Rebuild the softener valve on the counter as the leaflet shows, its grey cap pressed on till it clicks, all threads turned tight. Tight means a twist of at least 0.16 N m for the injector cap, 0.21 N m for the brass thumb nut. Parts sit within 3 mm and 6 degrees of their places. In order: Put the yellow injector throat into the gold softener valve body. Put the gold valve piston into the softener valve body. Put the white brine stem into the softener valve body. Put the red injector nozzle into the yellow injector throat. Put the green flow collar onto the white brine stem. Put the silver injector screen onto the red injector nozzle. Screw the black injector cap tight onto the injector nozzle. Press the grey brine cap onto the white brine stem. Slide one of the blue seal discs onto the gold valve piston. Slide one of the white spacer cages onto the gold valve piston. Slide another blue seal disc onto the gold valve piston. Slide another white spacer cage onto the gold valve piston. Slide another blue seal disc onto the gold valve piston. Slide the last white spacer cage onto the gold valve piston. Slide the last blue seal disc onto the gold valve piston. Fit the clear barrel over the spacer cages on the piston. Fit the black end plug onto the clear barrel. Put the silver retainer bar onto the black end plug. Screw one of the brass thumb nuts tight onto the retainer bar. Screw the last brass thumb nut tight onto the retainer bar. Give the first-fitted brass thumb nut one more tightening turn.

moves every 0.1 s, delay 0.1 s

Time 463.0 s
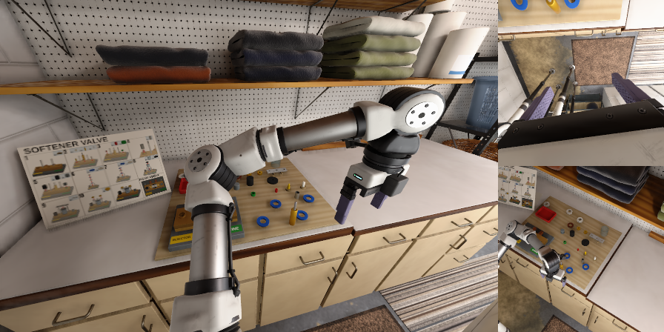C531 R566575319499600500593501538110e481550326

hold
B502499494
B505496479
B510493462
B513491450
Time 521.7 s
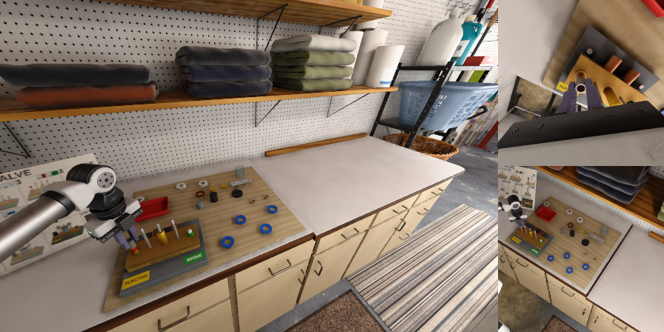C531 R414615328500600499538500593018e406566238

R500505500
R500506500
R500506500
R500506500
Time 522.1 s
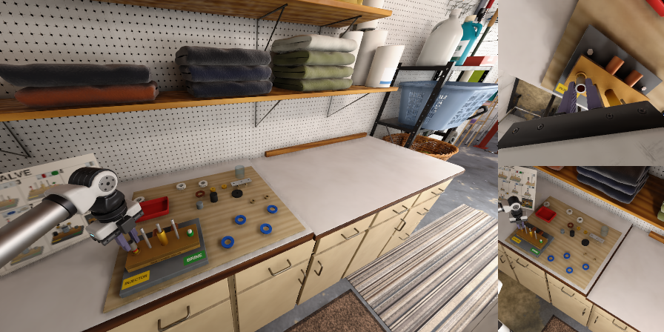C531 R414617328500600499538500593018e406567238

R500505500
R500505500
R500505500
R500506500
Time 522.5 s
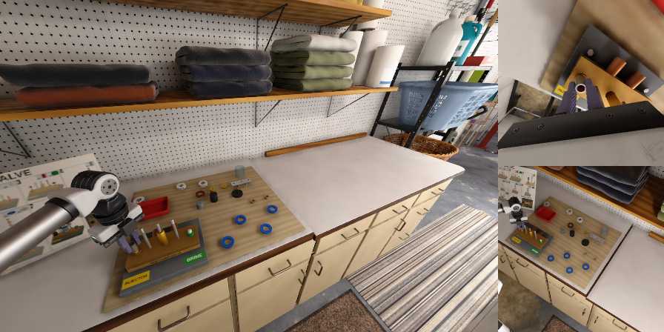C531 R414620328500600499538500593018e406568238

R500506500
R500505500
hold
hold
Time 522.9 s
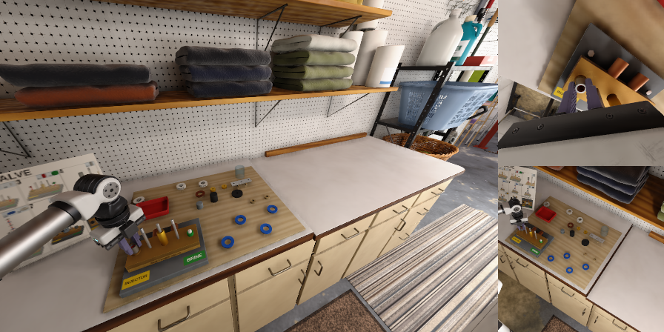C531 R414622328500600499538500593018e406569238

hold
R500500500500500500510
R500500500500500500509
hold
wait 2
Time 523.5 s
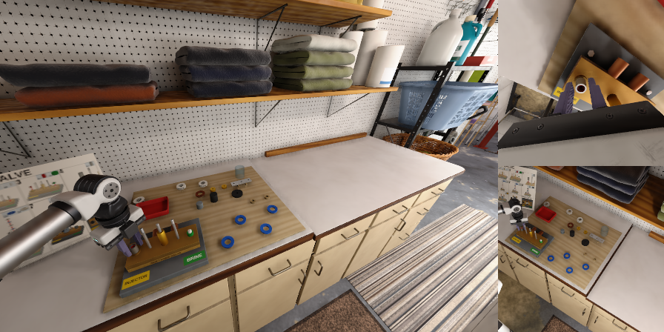C531 R414622328500600499538500593027e406569238

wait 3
R500493501
R500484500
R500471500
R499461500
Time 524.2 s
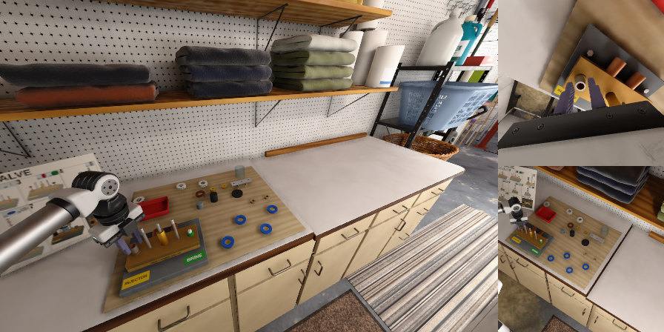C531 R414618328500600500538500593027e406567238

R499455500
R500455501500499500531
R505462507500493500500
R510472516499486500500
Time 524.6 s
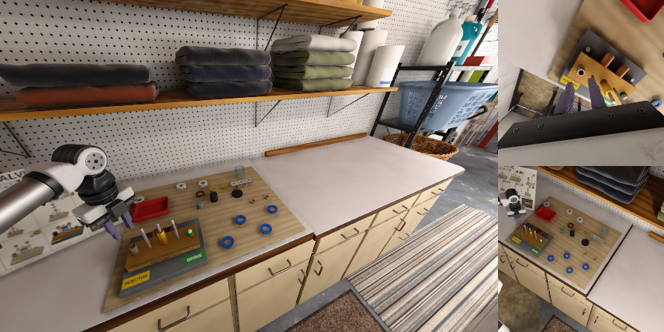C531 R414600328500600500537500593027e408559239

R518483529499474500500
R525492540500463500500
R530498546500458500500
R531503547500456500500e509496548
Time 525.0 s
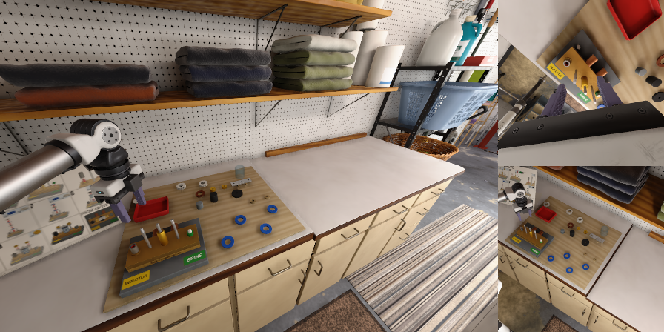C531 R421591339500600499501501600058e412550251

R530512547501456500500e509503547
R528523546501458500500e510506544
R527532542500461500500e508517542
R526538539500463500500e508521540
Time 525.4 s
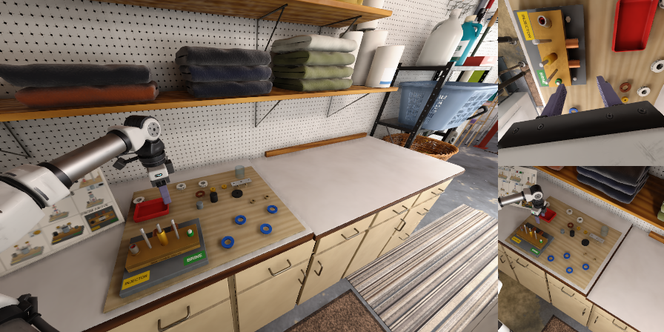C531 R434596359500600499440501580058e416550272

R526535541501461500500e514515541
R528527545501459501500
R530521547501457501500
R530518547501457500500
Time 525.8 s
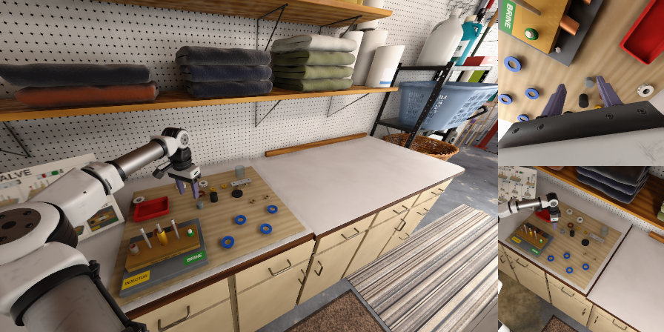C531 R446610378500600499406501534058e423556290

R528517544501459500500
R524516538500464501500
R517513527500474501500
R510510516501484500500
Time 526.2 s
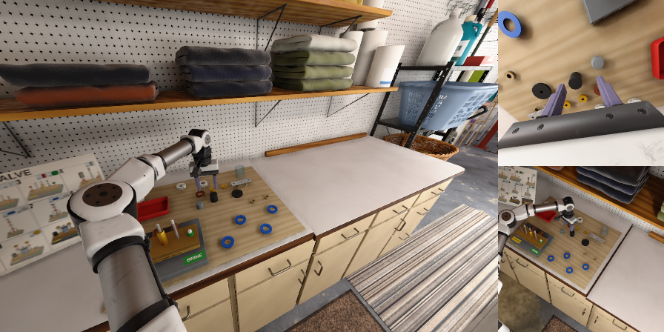C531 R458617396500600499403500474058e437560308

R503506507501493500500
R501502503
R500500501
R500500500
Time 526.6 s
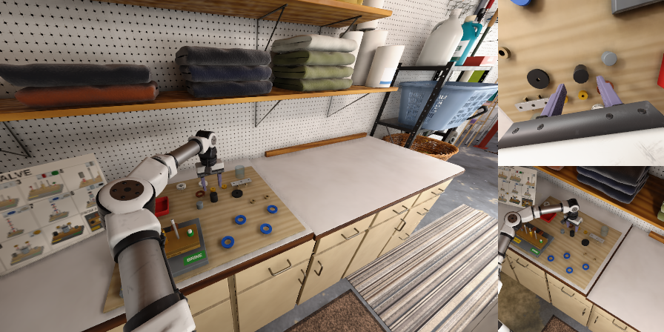C531 R461619401500600500408500461058e441562313

hold
hold
hold
hold
R500506500
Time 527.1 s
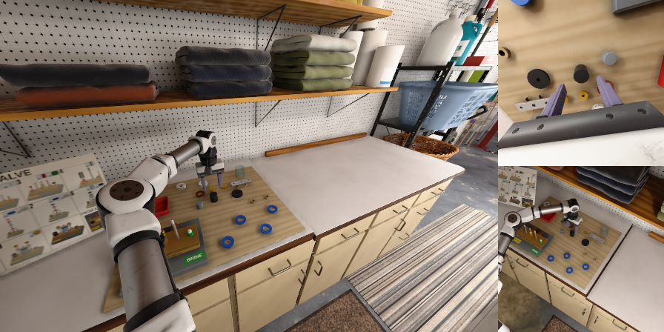C531 R461619401500600500408500461058e441562312

R500513500
R499521500
R500526500
R500523501
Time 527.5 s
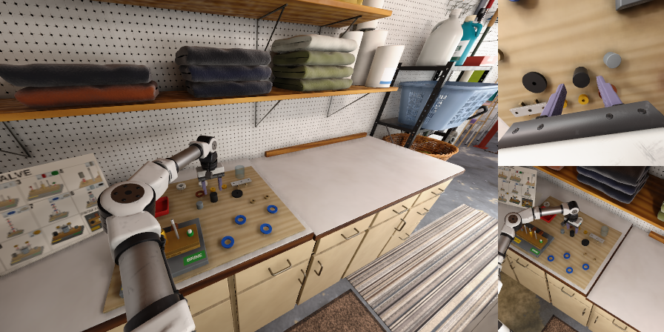C531 R461627401500600500408500461058e440565313

R500516500
R500508500
hold
hold
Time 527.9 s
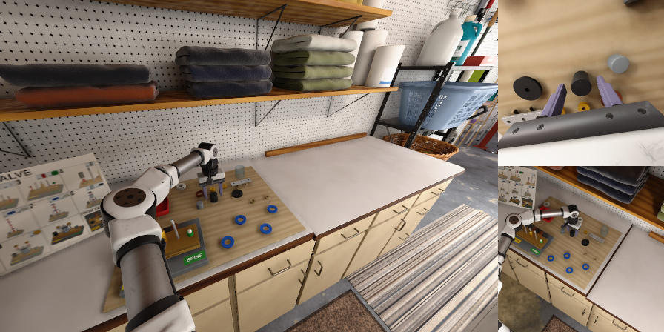C531 R461632401500600500408500461058e439567313

hold
R500500500500500500463
hold
hold
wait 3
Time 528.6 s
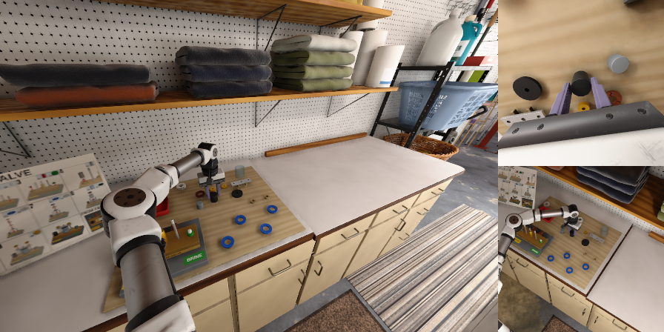C531 R461632401500600500408500461036e439567313

hold
hold
R500493500
R499484499500498500500
R495474492500492500500
